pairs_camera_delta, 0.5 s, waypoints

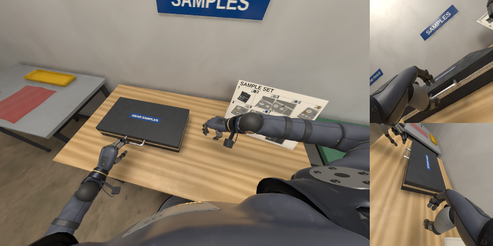R 127 60 606, -3 56 83, -76 -55 35, 31, tips 15 24 124, 24 69 125, 6 70 125, -10 41 66, -21 39 60. L -300 124 621, 18 -20 96, -16 96 23, 38, tips 15 -20 124, 24 -74 125, 6 -74 125, -10 -40 66, -21 -39 59. Base. Head -13 54. Camera 682, 0 -58 -81

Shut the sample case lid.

R: position x=+0 y=+0 z=+0 grip=+1 thumb thumb_x=+0 thumb_y=-1 thumb_z=+0 index index_x=+0 index_y=+1 index_z=+0 middle middle_x=+0 middle_y=+0 middle_z=+0 ring ring_x=+0 ring_y=+0 ring_z=+0 little little_x=+0 little_y=+0 little_z=+0 | L: position x=-29 y=-34 z=-72 rotation rx=+0.0 ry=+0.0 rz=+0.0 grip=-1 thumb thumb_x=+0 thumb_y=+0 thumb_z=+0 index index_x=-1 index_y=+0 index_z=+0 middle middle_x=+0 middle_y=+0 middle_z=+0 ring ring_x=+0 ring_y=+0 ring_z=+0 little little_x=+0 little_y=+0 little_z=+0
